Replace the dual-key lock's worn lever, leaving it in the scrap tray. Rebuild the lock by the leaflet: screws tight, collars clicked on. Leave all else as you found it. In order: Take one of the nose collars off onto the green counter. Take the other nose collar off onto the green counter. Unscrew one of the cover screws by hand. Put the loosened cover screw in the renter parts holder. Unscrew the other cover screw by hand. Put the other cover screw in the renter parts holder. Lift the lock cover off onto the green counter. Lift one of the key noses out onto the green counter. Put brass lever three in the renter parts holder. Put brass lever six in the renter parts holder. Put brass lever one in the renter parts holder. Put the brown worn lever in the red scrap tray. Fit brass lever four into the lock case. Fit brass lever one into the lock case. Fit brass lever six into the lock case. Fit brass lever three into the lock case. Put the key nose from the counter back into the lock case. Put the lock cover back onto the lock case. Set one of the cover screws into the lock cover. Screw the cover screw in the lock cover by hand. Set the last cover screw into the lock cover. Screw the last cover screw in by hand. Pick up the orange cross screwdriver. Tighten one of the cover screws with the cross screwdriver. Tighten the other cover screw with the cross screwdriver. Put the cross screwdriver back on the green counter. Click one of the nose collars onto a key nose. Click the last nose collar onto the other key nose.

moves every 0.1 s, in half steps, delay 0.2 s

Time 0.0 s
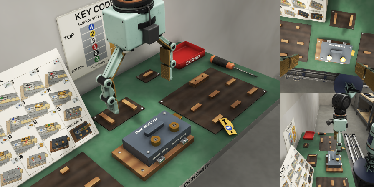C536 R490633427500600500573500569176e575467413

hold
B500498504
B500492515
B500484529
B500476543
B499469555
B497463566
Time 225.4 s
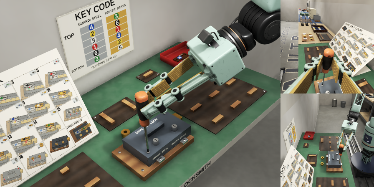C536 R495634418414546478474498597032e606483430

R499506494498540498500
R499506494496540498500
R500506496496542498500
R499506494496542500500
R499506494498542502500
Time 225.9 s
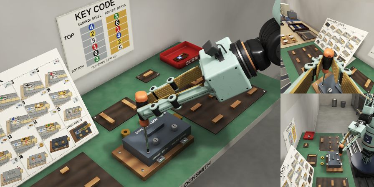C536 R495634416413548509509498600032e608482411

R498506496496542502500
R498506496496542502500
R498506496498542504500
R497506494499542506500
R496506496499544506500
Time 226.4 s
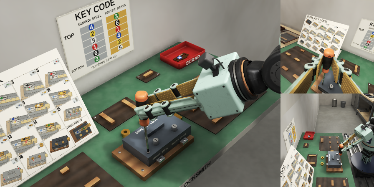C536 R495634415422549540544497590032e607486394

R496506496498546504500
R496506496498548504500
R496506498499548506500
R494506499501548508500
R494506501501546508500
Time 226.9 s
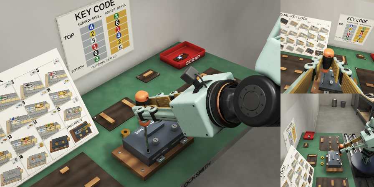C536 R494634414442549565573497568032e602493383

R496506500501542506500
R496506502501534506500
R498506502
hold
R500506502500504502500
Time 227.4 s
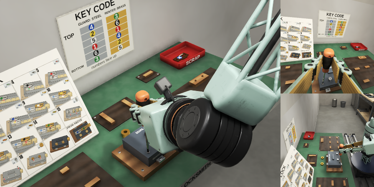C536 R493634413469548582593498536032e591506375

hold
hold
R500504502500492502500
R500500504500482500500
R502490502498484500500
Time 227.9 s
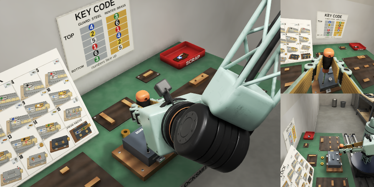C536 R493634413468547582593499537032e591505375

R502478504498494498500
R508466515498492498500
R516464534498482500500
R527472557498468502500
R534486569500462500500
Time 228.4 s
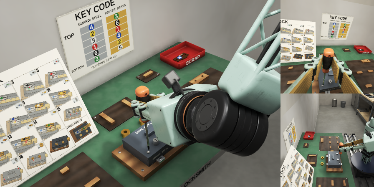C536 R494629415458548577588499548032e599496381

R539494572500460498500
R536498566500464496500
R534498565498468496500
R529500561498468496500
R529500557497468494500
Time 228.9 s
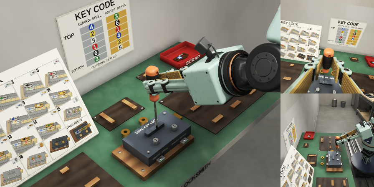C536 R503626433434547558566500575032e612481400

R531500555497470492500
R531498555495472491500
R529498557495472489500
R531500561494474483500
R534502565492478479500
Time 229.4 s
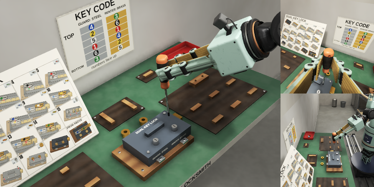C536 R511626448423553537543500590032e623472421

R536502568491480475500
R541506580490488469500
R549510591488496463500
R552514601487506459500
R555520606489514457500
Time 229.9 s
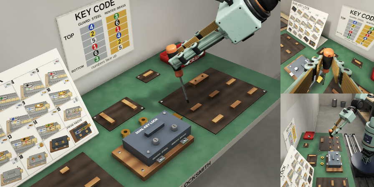C536 R521628466432571519527500596032e639466439

R552526603489518457500
R555530608487518459500
R555534612483518462500
R552540599485518461500
R549552595487520461500
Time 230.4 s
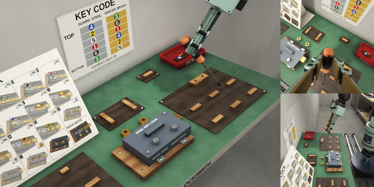C536 R535634493465593513538502592032e637469453

R547560589486518463500
R544568585486516465500
R542574582484514468500
R537578578484514470500
R537578576484514470500
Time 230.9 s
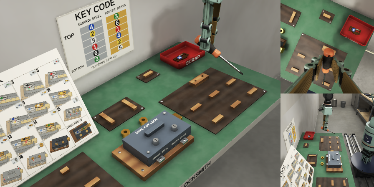C536 R548646515495600501551502586032e625479470

R539578578483514472500
R539578578483514472500
R539578574481514474500
R534576567483512478500
R525570545490506485500
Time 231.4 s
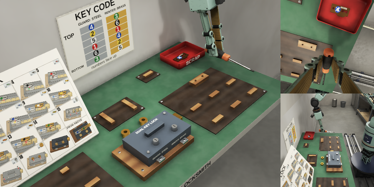C536 R559665537521596482563501578032e609503497

R513560523497502492500
R505542505
R498522500
R498508498
R498504498
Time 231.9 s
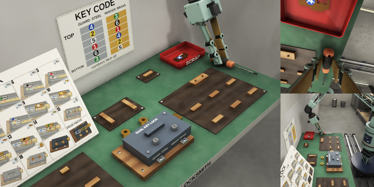C536 R565681548531591471568500574032e602523514

hold
hold
R500500500
hold
hold
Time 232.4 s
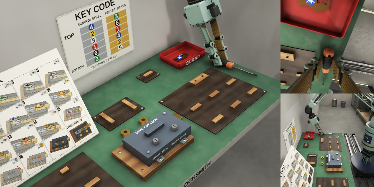C536 R565682548531591473567499574032e602523514

hold
R500500500500500500523
hold
hold
hold
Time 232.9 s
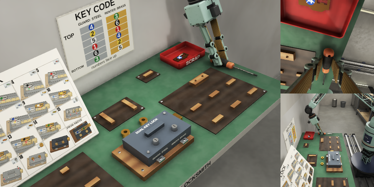C536 R565682548531591473567499574032e602523514

hold
R500494498
R498484498498500500500
R498470498
R498456500
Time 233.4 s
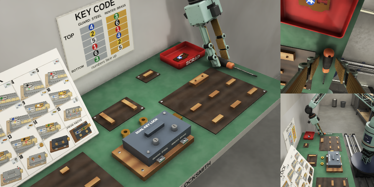C536 R565681548531591473567499574055e602522513

R491450491
R479454476502500502487
R458470454504502504500
R440482432507502505500
R427494422507502507500
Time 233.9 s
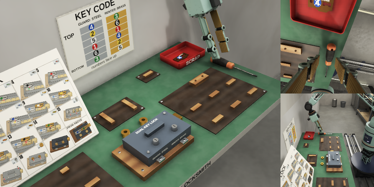C536 R562670544529592473568500574050e604514507

R422498418507502509500
R424498418507502509500
R424500416507502511500
R422500418507502511500
R424498418507504511500
